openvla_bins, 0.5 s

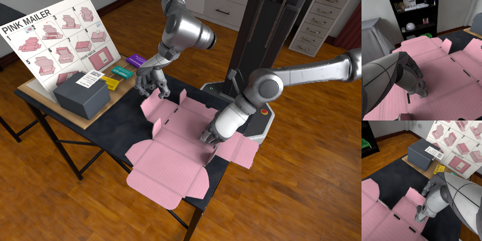R -89 -77 719, 8 84 53, -94 -11 31, 18, tips 15 25 122, 18 72 121, 7 47 80, -11 44 71. L 77 40 705, -39 34 86, 53 -68 51, 2, tips 17 -35 118, 20 -60 119, 7 -47 79, -11 -44 70. Base. Camera 1308, 7 -63 -78

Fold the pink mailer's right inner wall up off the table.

125 127 128 129 129 128 46 128 128 128 127 132 130 128 128 128 128 128 128 128 128 128 128 128 128 26 128 128 128 128 128 128 128 128 128 128 128 128 128 128 128
